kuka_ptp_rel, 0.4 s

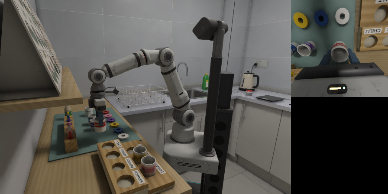R joints -40 19 90 0 71 2, 470 339 116, 0 0 -100, -62 79 0, 53. Torso joints 340. Base. Camera 84 1053 435, 20 -95 -24, -98 -21 0

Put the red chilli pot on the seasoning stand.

PTP_REL {A1 -10.02, A2 1.03, A3 -2.21, A4 -0.03, A5 1.14, A6 10.04}
GRIP(43.1)
